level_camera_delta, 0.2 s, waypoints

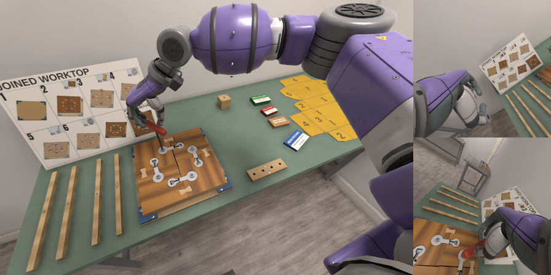R -162 314 331, 0 100 0, -100 0 -5, 33, tips 15 23 124, 21 71 126, 4 71 125, -12 72 122. L -495 97 77, 0 100 0, 38 0 -93, 12, tips 18 -28 106, 18 -66 108, 6 -43 74, -10 -40 65. Base. Head -22 49. Camera 505, 0 76 66, 100 0 0

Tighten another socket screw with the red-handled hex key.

R504501501500456500499t500500500m501500500r500499499 L500500500500500500501t500500501i500501500m500500499r500500499 E501500
